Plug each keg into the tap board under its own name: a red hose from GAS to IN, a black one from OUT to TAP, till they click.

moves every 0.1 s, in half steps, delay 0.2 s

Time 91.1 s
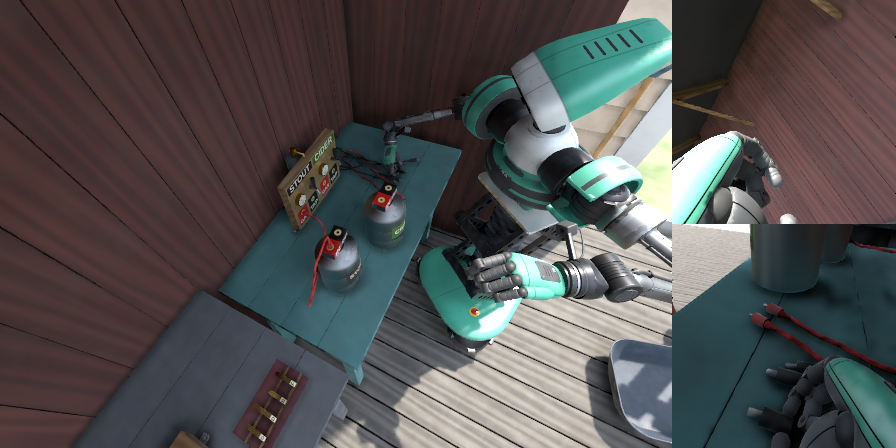C554 R546787521543585471444500417006t517532607i518561608m506543574r490541566l479539559e612718541 L544641314418557501557582499014t517473606i517432607m507456574r490460566l478461559e673672310

Rt502516493i503487492m500500497r500500497l500501498
Rt503524487i504481486l501500497
R502504501t502523487i502480486m500500497r500500497l501501497
R502504501i499481487m500500497r500500497
Rm500500497r500500497l500500498
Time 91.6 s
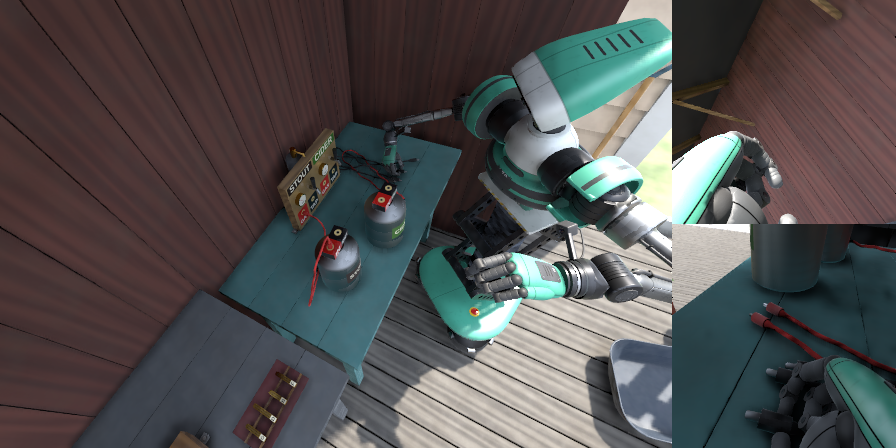C554 R546787521543585471444500417003t518533605i522558607m506543571r490541564l479539557e612719541 L544641314418557501557582499014t517473606i517432607m507456574r490460566l478461559e673672310

R500504500m500500497l500500498
Ri504479487m500500497r500500497l500500498
R500506500
Rt503522487m500500497r500501497l500501498
R502506501
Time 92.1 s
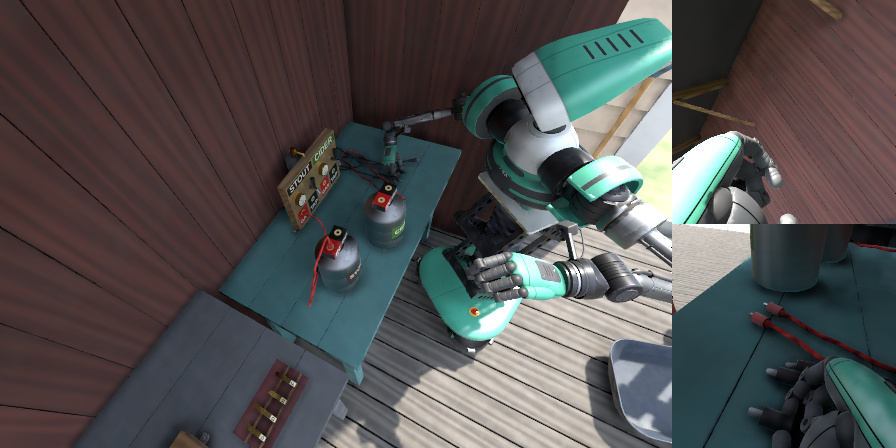C554 R546787521544585470444500417002t518534606i519558607m506544566r490541560l479540554e611719541 L544641314418557501557582499014t517473606i517432607m507456574r490460566l478461559e673672310

hold
Rt502522487m500501498r500501498l500501499
R499494502t502524485i505478485l500501499
R498476499500504497500i505477484
R495446493498514493500t503525484r500501499
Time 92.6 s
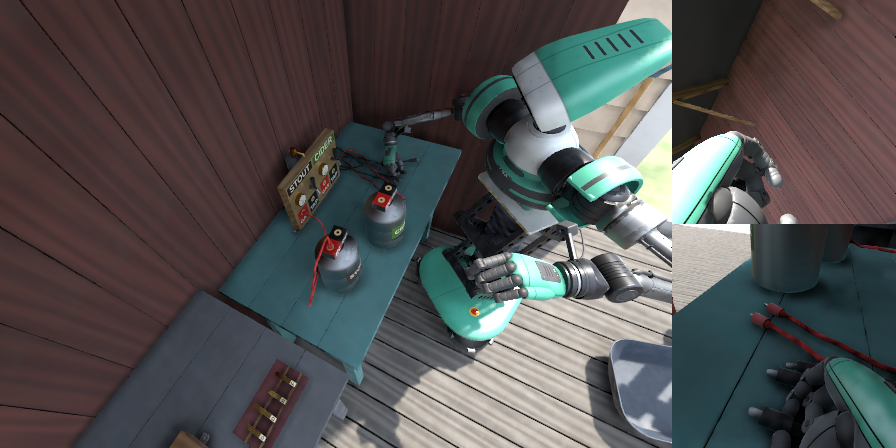C554 R546787521544585470444500417003t518534606i518558607m506544563r490542557l478541552e612719541 L544642314418557501557582499014t517473606i517432607m507456574r490460566l478461559e673672310

R486408483495532488500m500501500
R477386472491550479500
R469390463487558475500
R462404455484562476500e534494497
R458422451483562477500e532498493
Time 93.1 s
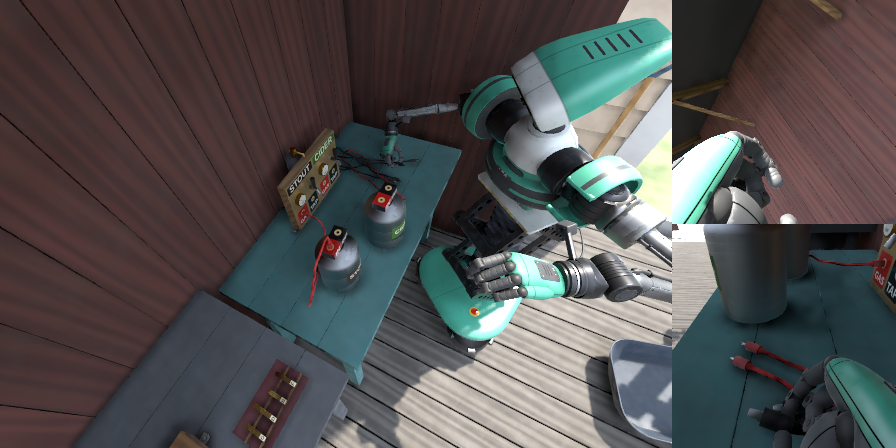C554 R542765515542577453422505438003t517534606i519559608m506545563r490543556l478542551e620716542 L544641314418557501557582499014t517473606i517432607m507456574r490460566l478461559e673672310

R454436450480562477500e529504491
R452448448477562478500e525510487
R451458447476562479500e522510487
R449466446474562481500
R446476446473562482500
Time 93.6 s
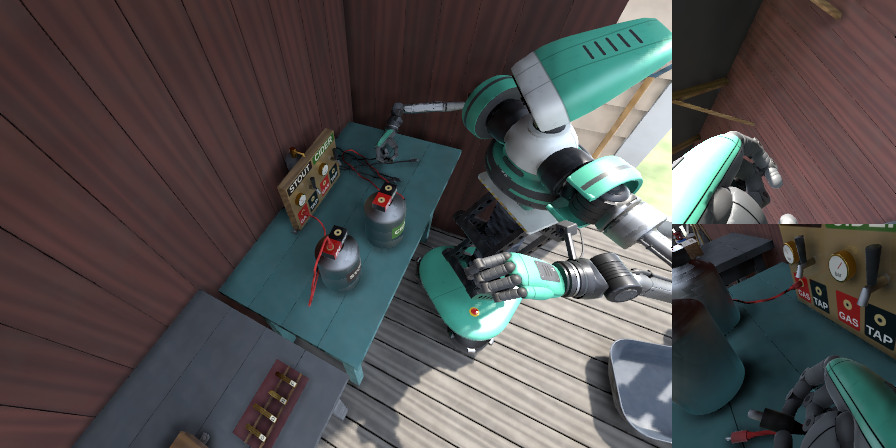C554 R529748501522560423403516484003t517534606i519559608m506545563r490543556l478542551e626716540 L544641314418557501557582499014t517473606i517432607m507456574r490460566l478461559e673672310

R445482445472560481500
R443490446470558482500
R444498449470554482500
R447504452472550484500
R450508454472546484500
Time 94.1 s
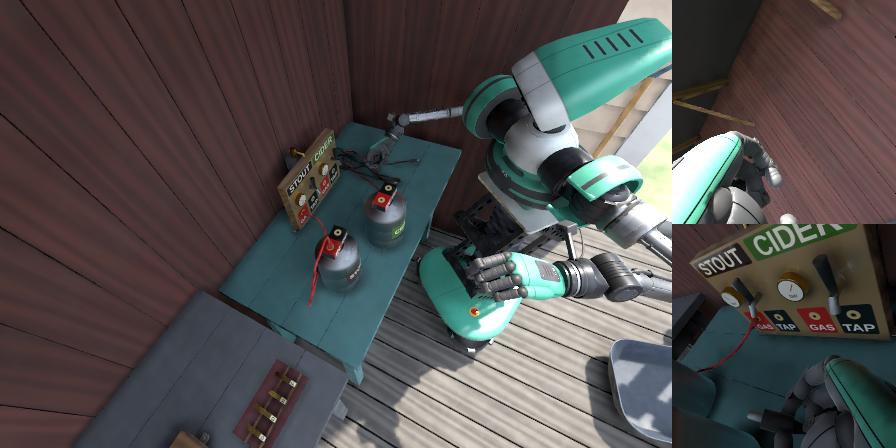C554 R514744487487538408410534527003t516534606i519559608m506545563r490543556l478542551e627719538 L544641314418557501557582499014t517473606i517432607m507456574r490460566l478461559e673672310

R448512456470546482500
R442518453469548481500
R437526451466552479500
R431532451463552476500
R431538451460552473500
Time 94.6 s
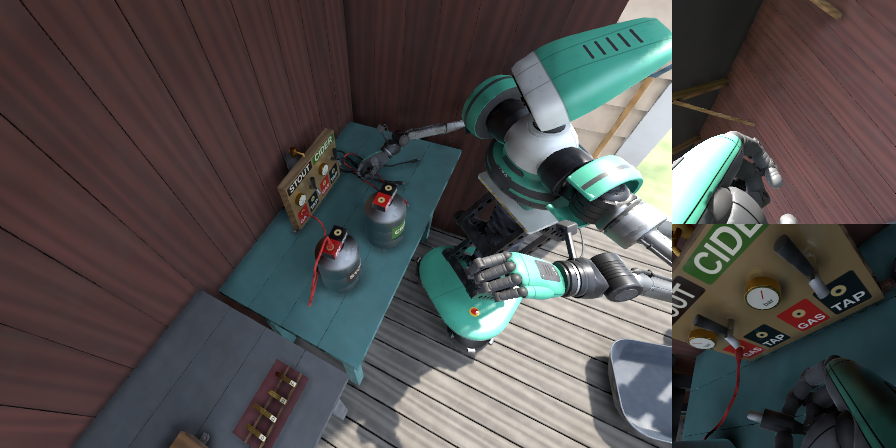C554 R498746476454518413433557547003t516534606i519559608m506545563r490543556l478542551e620733525 L544641314418557501557582499014t517473606i517432607m507456574r490460566l478461559e673672310

R430542453460550473500e447560368
R430546453459548471500e438536400
R427550459459546468500e428518436
R429552466458544466500e423508445
R431554476457544464500e424504432
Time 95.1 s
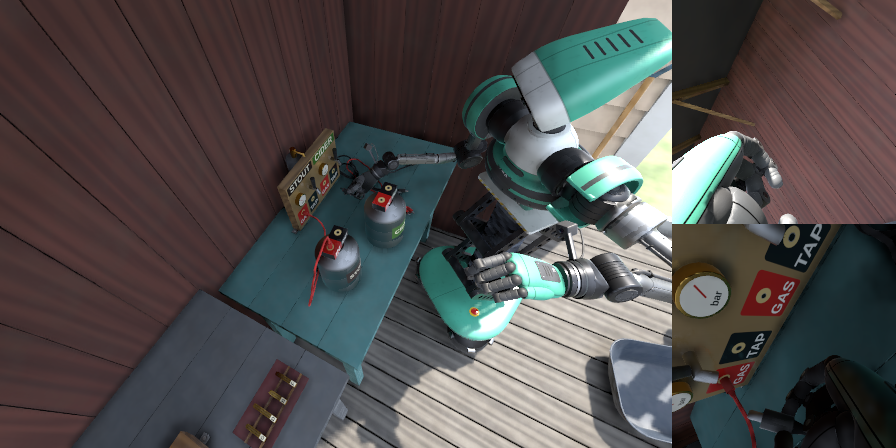C554 R479756465424505435470585542003t516534606i519559608m506545563r490543556l478542551e606746498 L544641314418557501557582499014t517473606i517432607m507456574r490460566l478461559e673672310

R440550481460540463500
R454540489466532469500
R470526495475522476500
R486512501488512487500
hold
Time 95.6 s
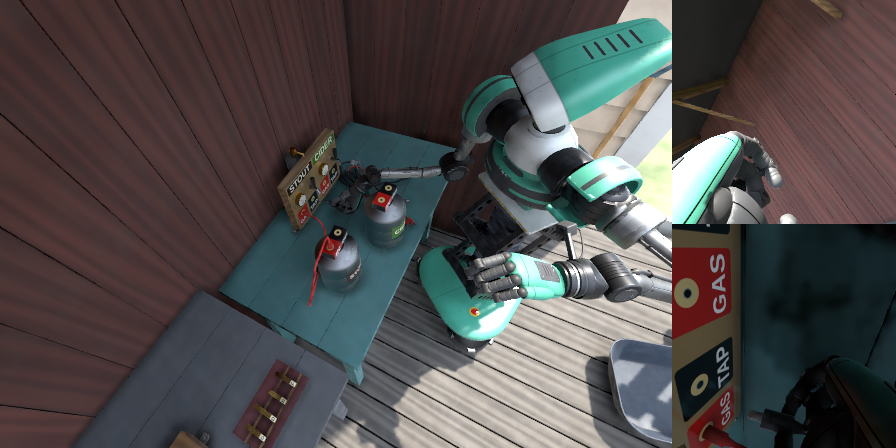C554 R465767462410512457505598517003t516534606i519559608m506545563r490543556l478542551e591746483 L544642314418557501557582499014t517473606i517432607m507456574r490460566l478461559e673672310

hold
hold
hold
R473498513494496492500
R448494527490492484500
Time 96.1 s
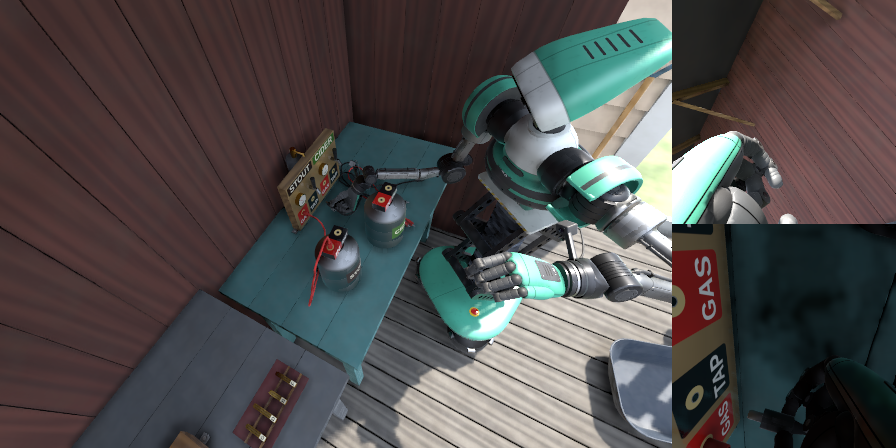C554 R465768462410513459507598516003t516534606i519559608m506545563r490543556l478542551e590745483 L544641314418557501557582499014t517473606i517432607m507456574r490460566l478461559e673672310

R441490531490492484500
R456494523493494486500
R475496513495496490500
hold
R500498500500500500500
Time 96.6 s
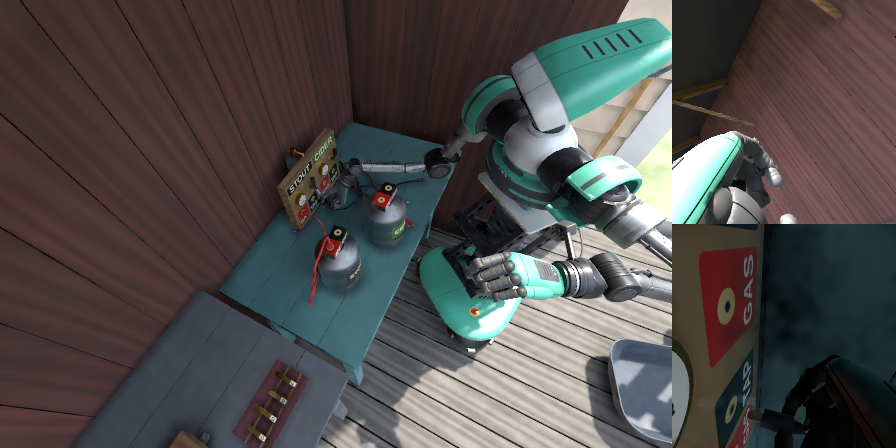C554 R454767467414520452518598510003t516534606i519559608m506545563r490543556l478542551e575739486 L544641314418557501557582499014t517473606i517432607m507456574r490460566l478461559e673672310

hold
hold
hold
R495502503498502499500
R492502506
R488502508
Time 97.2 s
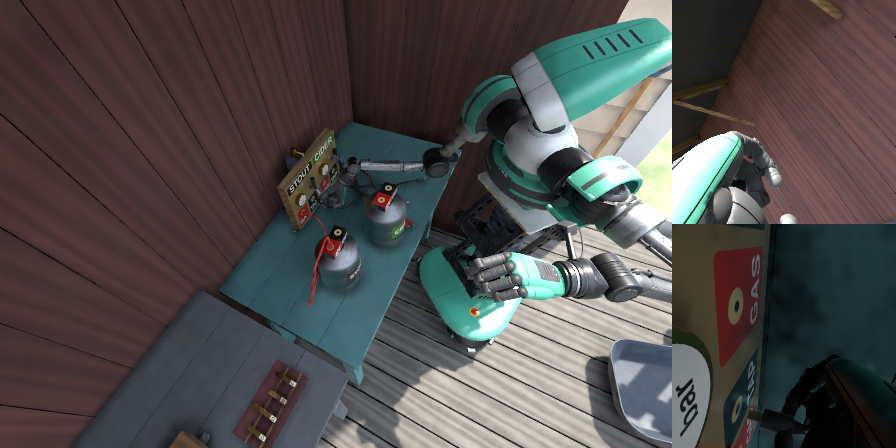C554 R454767467414520452518598510003t516534606i519559608m506545563r490543556l478542551e574739486 L544641314418557501557582499014t517473606i517432607m507456574r490460566l478461559e673672310

R488502508
R485500508
R486498507
R492498506
hold
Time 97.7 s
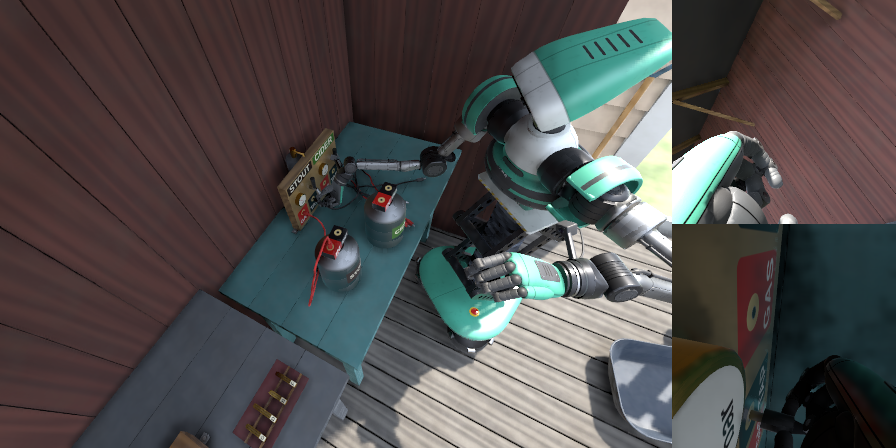C554 R451767469414521452518598509003t516534606i519559608m506545563r490543556l478542551e571737487 L544641314418557501557582499014t517473606i517432607m507456574r490460566l478461559e673672310

hold
hold
R489496507i505475482
R485494508
R481492510
R478490513
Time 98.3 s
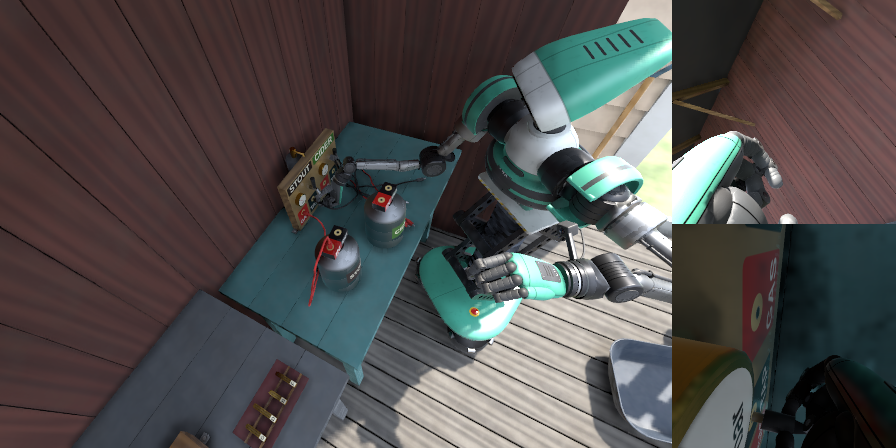C554 R450767469415521452519598509002t515535606i519559608m506545563r490543556l478542551e571737487 L545641314418557501557582499014t517473606i517432607m507456574r490460566l478461559e673672310

R477490512
R474488515
hold
hold
R478488513
